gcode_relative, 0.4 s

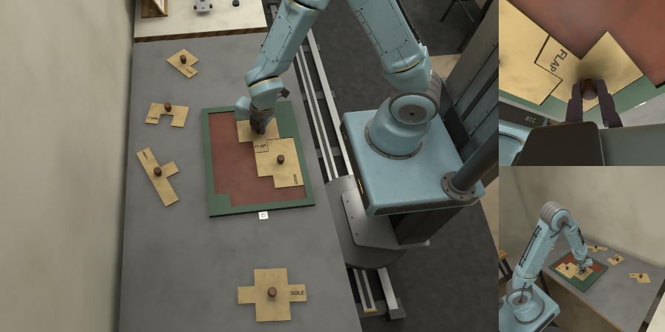R 445 -53 32, 1 0 -100, 80 -60 0, 19. Base. Camera 561 608 921, -6 -52 -85, -99 12 0

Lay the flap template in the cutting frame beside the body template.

G91 G1 X0.0 Y0.0 Z0.0 A0.0 B0.0 C0.0 S33.5
